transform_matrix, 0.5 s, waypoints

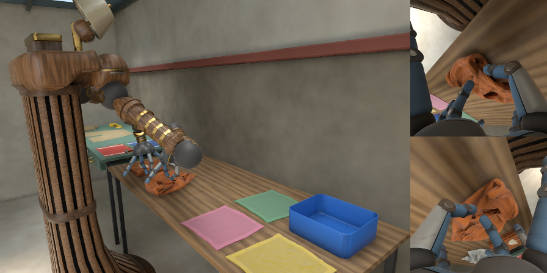R 379 -171 105, -1 27 -96, -4 96 27, 15, tips 0 -19 175, 143 0 160, 0 16 173, -142 0 161. L 343 4 101, 0 -29 -96, 3 96 -29, 36, tips 0 28 179, 146 0 157, 0 -28 179, -146 0 157. Base. Camera -379 -1419 649, 62 75 -22, 77 -64 -4
right matrix: -0.999 -0.037 -0.007 0.379 -0.037 0.963 0.268 -0.171 -0.003 0.268 -0.963 0.105; gripper: 0.015; thumb: 0.000 -0.019 0.175; index: 0.143 0.000 0.160; middle: 0.000 0.016 0.173; ring: -0.142 0.000 0.161
left matrix: -1.000 0.030 -0.001 0.343 0.029 0.956 -0.292 0.004 -0.008 -0.292 -0.956 0.101; gripper: 0.036; thumb: 0.000 0.028 0.179; index: 0.146 0.000 0.157; middle: 0.000 -0.028 0.179; ring: -0.146 0.000 0.157
base: 0.000 0.000 0.000

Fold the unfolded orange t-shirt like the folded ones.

right matrix: -0.944 -0.330 -0.007 0.535 -0.330 0.941 0.073 -0.147 -0.018 0.071 -0.997 0.104; gripper: 0.029; thumb: 0.000 -0.025 0.178; index: 0.146 0.000 0.158; middle: 0.000 0.025 0.178; ring: -0.146 0.000 0.157
left matrix: -0.999 -0.014 0.043 0.360 -0.020 0.991 -0.131 -0.008 -0.041 -0.131 -0.990 0.102; index: 0.146 0.000 0.158; ring: -0.145 0.000 0.158
